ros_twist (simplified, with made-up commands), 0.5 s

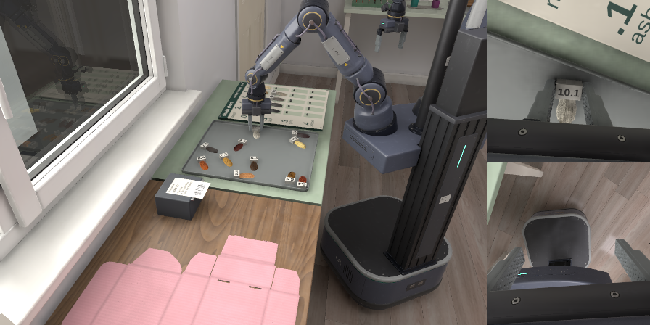R 361 -108 241, 0 0 -100, 0 -100 0, 110. L 280 542 19, 0 0 -100, -32 -95 0, 32. Base. Camera -992 1068 815, 77 -29 -58, -35 -94 0

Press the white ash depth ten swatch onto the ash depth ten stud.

right_twist: {linear: {x: 0.000, y: 0.000, z: 0.000}, angular: {x: 0.00, y: 0.00, z: 0.00}}
right_gripper: {position: 0.110}
left_twist: {linear: {x: 0.000, y: 0.000, z: 0.033}, angular: {x: 0.00, y: 0.01, z: 0.00}}
left_gripper: {position: 0.019}
cmd_vel: {linear: {x: 0.000, y: 0.000}, angular: {z: 0.000}}
